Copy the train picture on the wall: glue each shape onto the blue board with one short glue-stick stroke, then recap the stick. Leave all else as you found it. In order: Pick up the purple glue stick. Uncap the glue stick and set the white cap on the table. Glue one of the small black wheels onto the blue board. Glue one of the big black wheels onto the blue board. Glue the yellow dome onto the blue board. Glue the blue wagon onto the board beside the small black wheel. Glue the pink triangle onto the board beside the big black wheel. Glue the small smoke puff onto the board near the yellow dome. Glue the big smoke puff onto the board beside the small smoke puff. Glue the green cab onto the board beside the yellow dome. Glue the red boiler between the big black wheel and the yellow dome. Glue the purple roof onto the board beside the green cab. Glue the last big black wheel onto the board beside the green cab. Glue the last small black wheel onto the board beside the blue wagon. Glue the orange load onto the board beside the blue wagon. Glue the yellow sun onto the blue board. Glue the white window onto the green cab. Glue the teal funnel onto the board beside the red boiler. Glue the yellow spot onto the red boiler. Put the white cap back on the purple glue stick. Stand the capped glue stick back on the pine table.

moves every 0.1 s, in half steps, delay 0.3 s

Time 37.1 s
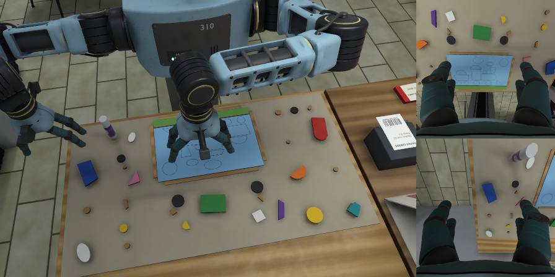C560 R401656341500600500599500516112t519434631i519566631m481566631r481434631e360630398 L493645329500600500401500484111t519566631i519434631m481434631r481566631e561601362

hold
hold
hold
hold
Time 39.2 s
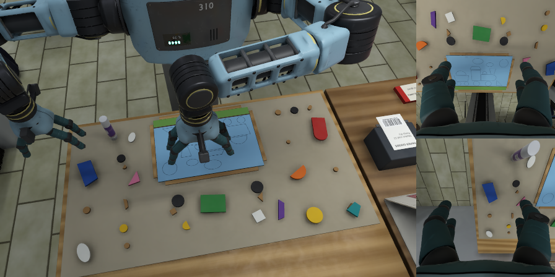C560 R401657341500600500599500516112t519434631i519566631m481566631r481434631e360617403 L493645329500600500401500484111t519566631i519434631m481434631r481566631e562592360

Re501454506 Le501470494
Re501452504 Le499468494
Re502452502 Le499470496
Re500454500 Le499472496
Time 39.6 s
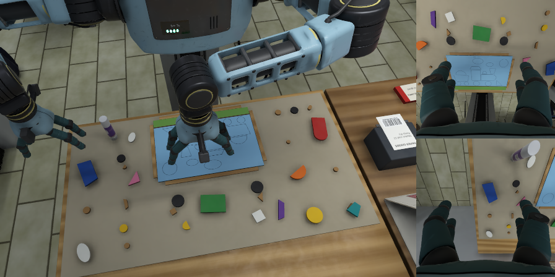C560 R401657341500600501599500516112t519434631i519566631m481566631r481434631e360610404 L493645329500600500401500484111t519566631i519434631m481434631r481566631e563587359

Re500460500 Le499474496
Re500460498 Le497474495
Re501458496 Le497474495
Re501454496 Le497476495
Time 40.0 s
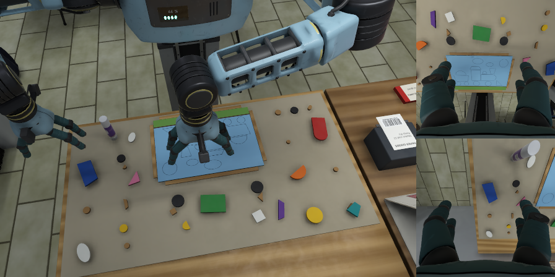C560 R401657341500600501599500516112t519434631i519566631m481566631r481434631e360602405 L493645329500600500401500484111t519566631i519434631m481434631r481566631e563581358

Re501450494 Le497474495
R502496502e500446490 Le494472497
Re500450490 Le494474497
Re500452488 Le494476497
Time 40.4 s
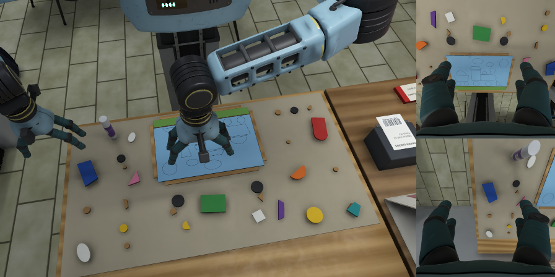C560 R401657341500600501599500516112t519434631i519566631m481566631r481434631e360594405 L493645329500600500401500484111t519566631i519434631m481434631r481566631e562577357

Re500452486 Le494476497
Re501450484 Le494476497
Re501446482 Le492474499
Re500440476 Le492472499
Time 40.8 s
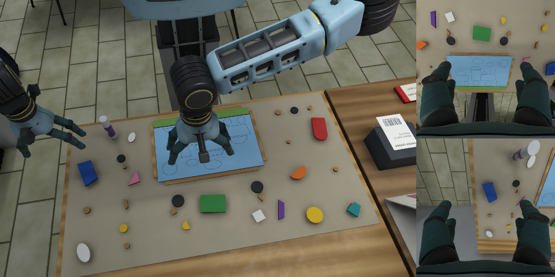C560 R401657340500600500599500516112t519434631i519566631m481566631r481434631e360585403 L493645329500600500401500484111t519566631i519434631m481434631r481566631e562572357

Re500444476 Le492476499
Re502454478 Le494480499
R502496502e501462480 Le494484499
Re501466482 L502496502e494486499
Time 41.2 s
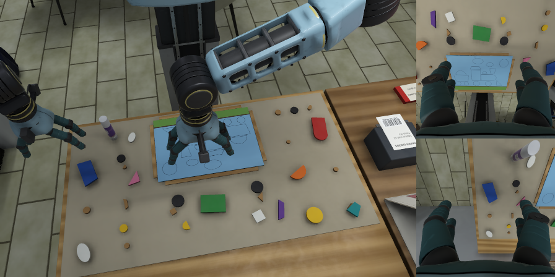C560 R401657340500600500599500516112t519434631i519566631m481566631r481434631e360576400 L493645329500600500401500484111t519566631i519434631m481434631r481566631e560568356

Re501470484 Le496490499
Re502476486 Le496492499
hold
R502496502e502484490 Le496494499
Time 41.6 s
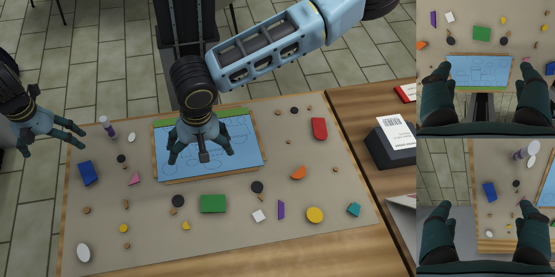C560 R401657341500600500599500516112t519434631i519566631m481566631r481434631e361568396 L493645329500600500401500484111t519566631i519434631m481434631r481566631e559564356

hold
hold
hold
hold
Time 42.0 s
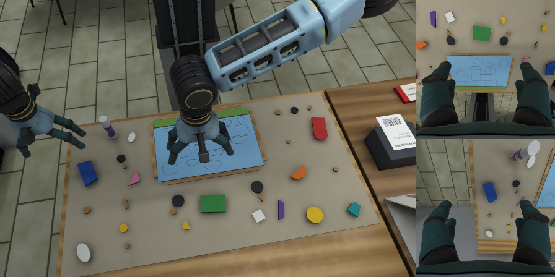C560 R401657341500600500599500516112t519434631i519566631m481566631r481434631e361565394 L493645329500600500401500484111t519566631i519434631m481434631r481566631e559563356

R505498507500510500500t500508500i500492500m500492500r500508500 L505500507499494508500t500492500i500508500m500508500r500492500
R506500511500520500500t500512500i500488500m500488500r500512500 L509504510499486516500t500488500i500512500m500512500r500488500
R509504520500534502500t500511500i500489500m500489500r500511500e500512512 L512510514498474526500t500488500i500512500m500512500r500488500
R512504524502544502500t500511499i500489499m500489499r500511499e501524516 L515516519498466534500t500489500i500511500m500511500r500489500
R514506527502552502500t500511500i500489500m500489500r500511500e502534525 L519518521501460541500t500489500i500511500m500511500r500489500
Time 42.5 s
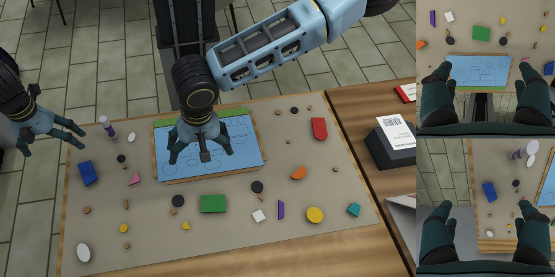C560 R401657341500600500599500513108t519438632i519562632m481562632r481438632e361564394 L493645329498600500402498482108t519562631i519437631m481437631r481563631e559563357

R516506529502556502500t500511500i500489500m500489500r500511500e503538529 L518518523503458543500t500489500i500511500m500511500r500489500
R515508531502558502500t500512500i500488500m500488500r500512500e504534527 L518520523505460543500t500489500i500511500m500511500r500489500
R515508531500558502500t500512500i500489500m500489500r500511500 L518520523507460544500t500489500i500511500m500511500r500489500
R515508531499558504500t500512500i500489500m500489500r500511500 L519520521511462544500t500489500i500511500m500511500r500489500
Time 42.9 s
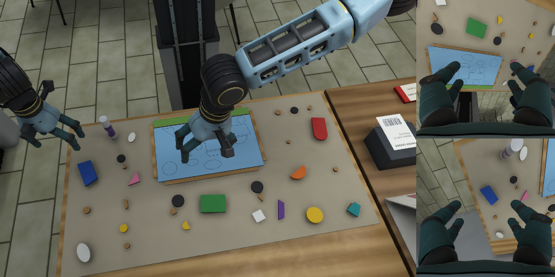C560 R403658345499600501599501486080t519453631i519549631m481549631r481451631e361568397 L495648332477597497410478462080t519547631i519451631m481451631r481549631e571566360

R513506531499558504500t500512500i500488500m500488500r500512500 L517520521513462545500t500488500i500511500m500511500r500489500
R514504529501556504500t500505500i500488500m500488500r500512500 L517522521515464545500t500489500i500512500m500512500r500488500
R514502529502554502500t500505500i500495500m500495500r500505500 L517522523517466547500t500494500i500506500m500506500r500494500
R514500529500554502500t500504500i500494500m500494500r500506500 L518522523521466548500t500497500i500506500m500506500r500494500
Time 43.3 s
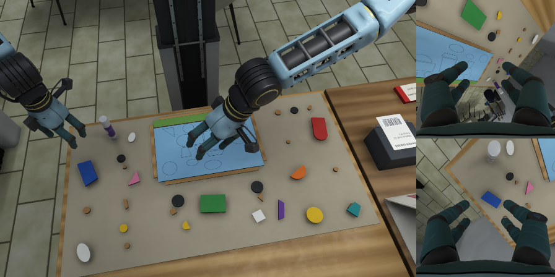C560 R406659350498600502588503452053t519467631i519536631m481536631r481464631e362574402 L497652335454588493431459441054t519534631i519463632m481463632r481537631e584573369

R514500529499556504500t500505499i500493498m500493498r500507498 L518522523522468550500t500497499i500505499m500505499r500495499
R514500529499558504500t500513496i500480494m500480494r500520494 L518524523524470549500t500491498i500513497m500513497r500487497
R516500529499558504500t500501500i500499500m500499500r500501500 L517524521527472547500t500499500i500502500m500502500r500498500
R513500531499558504500t500497501 L517522521527474547500
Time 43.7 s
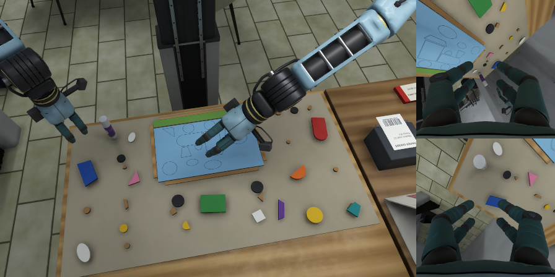C560 R408660354497600503566504425038t519474631i519528631m481528631r481472631e363578407 L499655339432573490458451423037t519526631i519472632m481472632r481528632e593580380

R513500531499558504500t500494502 L515520521529476547500i500496501m500496501r500504501
R514500529499556504500 L517518521528480549500t500502500
R512500524499554504500 L515516523530482550500
R511502520499556504500 L515516523532484550500
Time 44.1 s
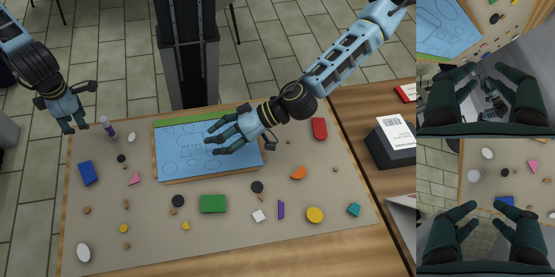C560 R410660359496600504535505407030t519477631i519522631m481522631r481478631e365583412 L502659342416552488486457411030t519523631i519477631m481477631r481524631e596591393

R511506518497556504500 L513518520532486550500
R511510518497558506500e522528524 L513524520533490548500
R511512520497558506500 L511526520533492546500
R513514522499558506500 L509524518528494539500
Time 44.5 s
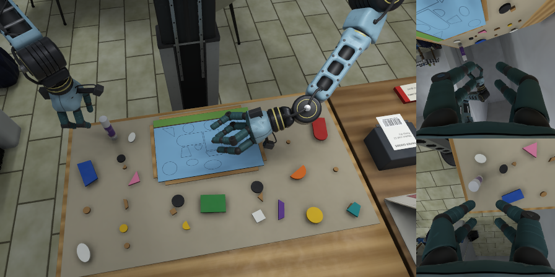C560 R412661363495600505501505400034t519475631i519525631m481525631r481475631e368588418 L504662346405528486507474404033t519525631i519475631m481475631r481525631e593602404

R514518527499558504500 L506518513521496530500
R515520535497556506500 L505510509511498518500
R516522539497552506500
R514520537497542504500
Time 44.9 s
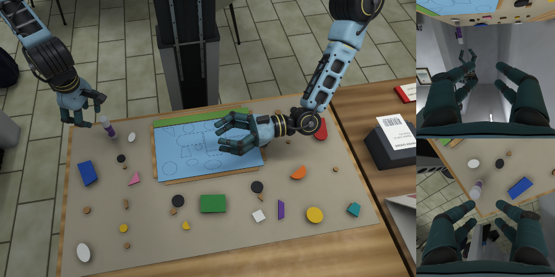C560 R414663367493600506466503406034t519475631i519525631m481525631r481475631e373593423 L506666349401505484515496401033t519525631i519475631m481475631r481525631e586610407

R511516530497532504500
R505508519500520502500 L500500502
hold
R500500502
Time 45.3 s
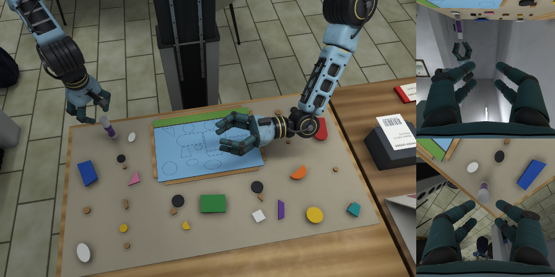C560 R417667372493600507439501420034t519475631i519525631m481525631r481475631e379597431 L507667349401500484516500401033t519525631i519475631m481475631r481525631e583612407

hold
hold
hold
hold
hold
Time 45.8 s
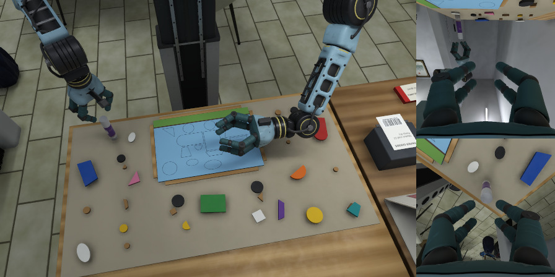C560 R417668374492599507435500424034t519475631i519525631m481525631r481475631e381598433 L507667349401500484516500401033t519525631i519475631m481475631r481525631e583612407

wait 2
R500514502498500500500
R500528500
R500538500 L499498504
R500538502
R498530502
R497522504t500505500i500495500m500495500r500505500
R498514502
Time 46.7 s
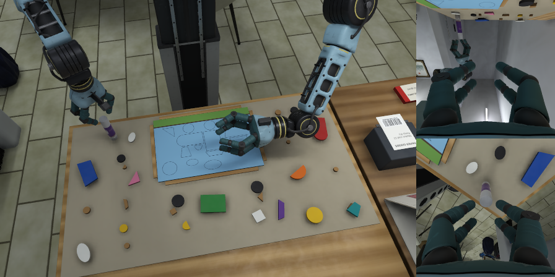C560 R417672374492599507435500424034t519475631i519525631m481525631r481475631e381599433 L507667349401500484516500401033t519525631i519475631m481475631r481525631e583612407

R500508502t500505500i500495500m500495500r500505500
Rt500505500i500495500m500495500r500505500
Rt500505500i500495500m500495500r500505500
Rt500505500i500495500m500495500r500505500
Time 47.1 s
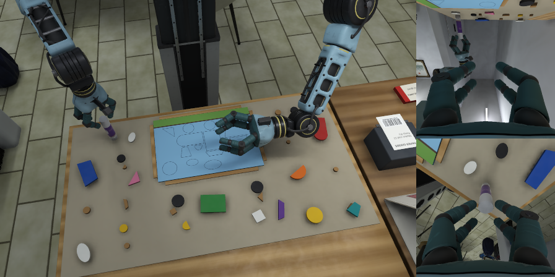C560 R417676374493600506435500424028t519479631i519522631m481522631r481478631e382600433 L507667350401500484516500401033t519525631i519475631m481475631r481525631e583612408

Rt500499500i500500499m500495500r500505500
Ri500500499m500495500r500505500
Rt500499499m500495500r500505500
Rm500495500r500505500
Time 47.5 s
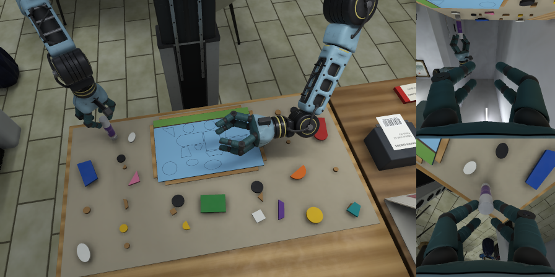C560 R417677374493600506435500424021t519483632i519519632m481517631r481483631e382600433 L507667350401500484516500401033t519525631i519475631m481475631r481525631e583612408

Rm500495500r500505500
Rm500495500r500505500
Rm500495500r500505500
Rt500508498i500487496m500488495r500512495
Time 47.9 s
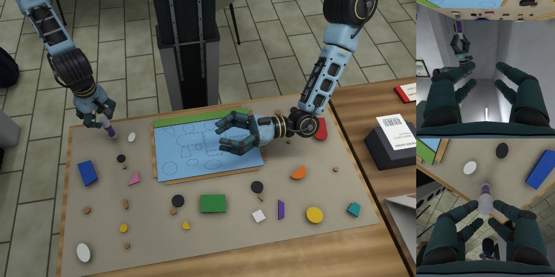C560 R417677374493600506435500424023t519481631i519520631m481511631r481489631e382600433 L506667350401500484516500401033t519525631i519475631m481475631r481525631e583612408

Rt500525488i500463479m500467475r500533475
Rt500537475i500450457m500455451r500545451
Rt500539470i500448448m500454443r500546443
Rt500538472
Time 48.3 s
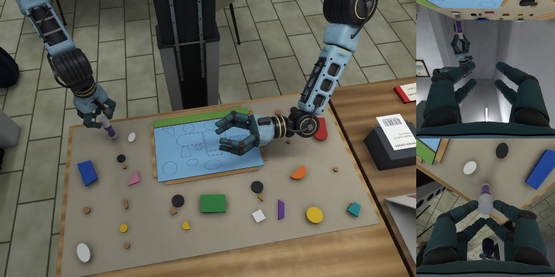C560 R417677374493600506435500424021t519482631i519519631m481506631r481494631e382600433 L507667350401500484516500401033t519525631i519475631m481475631r481525631e583612408

Rt500537473i500448447
R500494502
R500484502
R502464498
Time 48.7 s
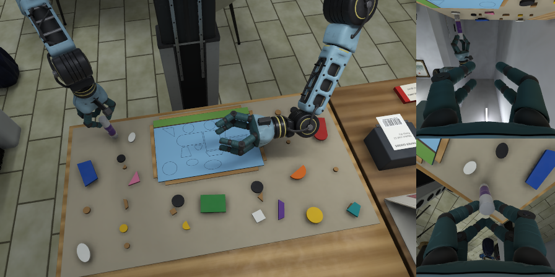C560 R417677374493600506435500424016t519486629i519518631m481504630r481496630e382600433 L507667350401500484516500401033t519525631i519475631m481475631r481525631e583612408

R508444489
R522424463e494514465
R541414438e503542430
R569416422
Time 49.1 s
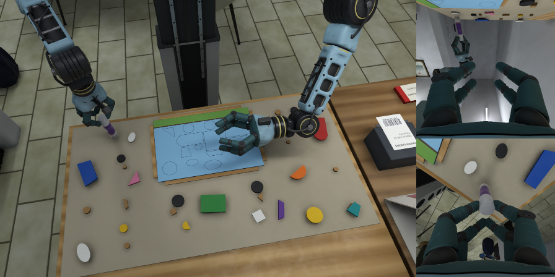C560 R417674374493600506435500424016t519486629i519518631m481504630r481496630e382599433 L507667350401500484516500401033t519525631i519475631m481475631r481525631e583612408

R593426426e538574379
R613446454e536556376 L502500500
R620466487e533536388
R614484511e532526406
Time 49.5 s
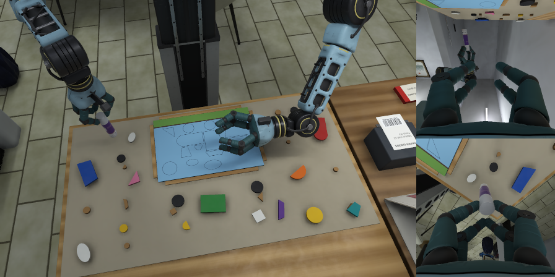C560 R423660365493600506434500424016t519486629i519518631m481504630r481496630e383605423 L506666350401500484516500401033t519525631i519475631m481475631r481525631e583612408

R605494517e538522419
R603500505e546520414
R605502489e558516404
R612502474t500536475e570510394
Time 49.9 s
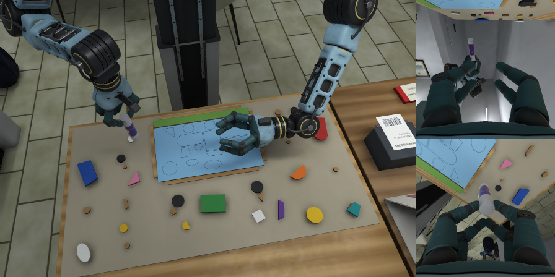C560 R443653359492599506435499424016t519486629i519518631m481504630r481496630e389613403 L507667349401500484516500401033t519525631i519475631m481475631r481525631e583612408

R619502465e581502392 L500500500
R622500461e586490393
R618500463e587478399
R596498471e570474418
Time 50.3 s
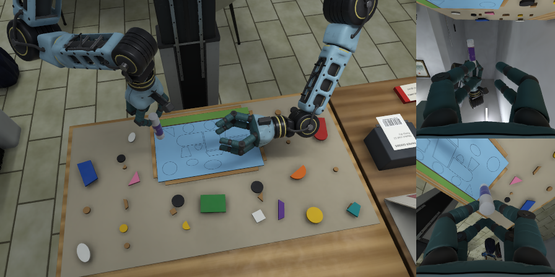C560 R462653358491599506435499424016t519485629i519518630m481504630r481496630e399617386 L507667350401500484516500401033t519525631i519475631m481475631r481525631e583612408

R568498481e550476441
R538498490e526484468
Ri500448446
hold
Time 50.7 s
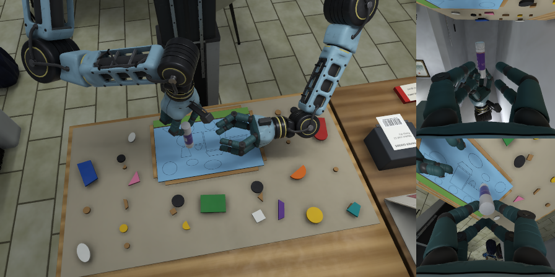C560 R482653351491599506435499424016t519485629i519517630m481504630r481496630e415614368 L507667349401500484516500401033t519525631i519475631m481475631r481525631e583612408

hold
hold
L476498498504500499500
L454496495511500496500
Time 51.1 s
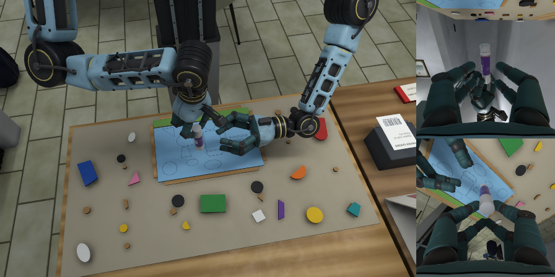C560 R487653350492599506435499424016t519485629i519517630m481504630r481496630e418612364 L507667350401500484516500401033t519525631i519475631m481475631r481525631e583612408

L438496492
L437498492
L446500493
L458500497
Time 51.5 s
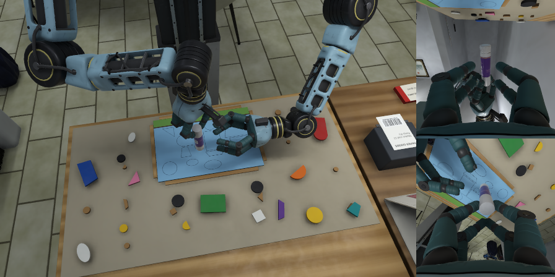C560 R487653350492600506435500424016t519485629i519517630m481504630r481496630e418612364 L503667349401501484516503401033t519525631i519475631m481475631r481525631e582613407

L474498498
L484498499t500495500i500505500m500505500r500495500
L490498500
Lt500495500i500505500m500505500r500495500
